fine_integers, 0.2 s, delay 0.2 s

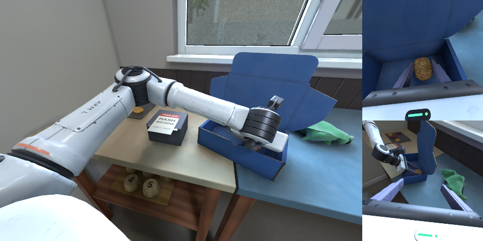R 529 -209 226, 35 71 -61, 90 -44 0, 128. L 595 23 31, 74 -5 -67, -7 -100 0, 59. Base. Head 34 33. Camera 143 51 350, 69 48 -54, 57 -82 0
52940,-20945,22604,-20959,-13034,-10239,12800,59540,2311,3106,28422,-1028,12624,5923,0,0,0,6008,5704

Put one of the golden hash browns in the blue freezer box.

52953,-20955,22589,-20951,-13029,-10241,12800,59710,2367,2456,28396,-1015,12639,5426,-19,7,-1,6002,5703
